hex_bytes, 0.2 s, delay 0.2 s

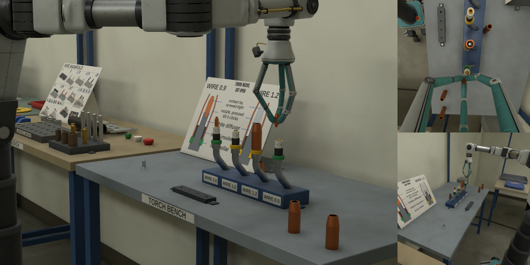R 204 249 1687, 0 100 0, 99 0 14, 5, tips 0 -8 199, 7 4 199, -9 6 199. Base. Camera 482, 0 17 99, 100 -1 0

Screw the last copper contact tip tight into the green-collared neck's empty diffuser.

7FF808865800800800FFF800800800800800800800800800800800800
